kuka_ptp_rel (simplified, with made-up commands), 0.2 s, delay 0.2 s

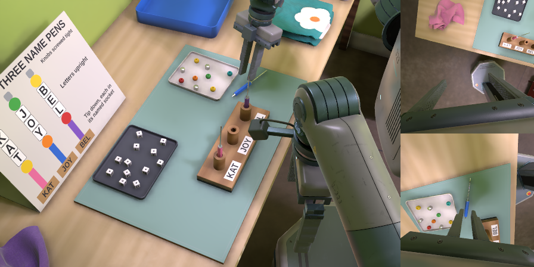R joints 117 71 -129 140 -99 63 23, 417 -311 71, 13 17 -98, -71 70 2, 23. L joints 131 63 -93 133 127 -101 73, 363 298 333, 0 0 -100, 0 -100 0, 128. Torso joints 625. Base. Camera 513 771 1098, 2 -64 -77, -100 -3 0

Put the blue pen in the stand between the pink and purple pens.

R: PTP_REL {A1 -0.62, A2 0.22, A3 0.78, A4 0.05, A5 0.02, A6 0.27, A7 -0.12}
L: PTP_REL {A1 0.06, A2 -0.04, A3 0.03, A4 0.04, A5 0.07, A6 0.00, A7 0.09}
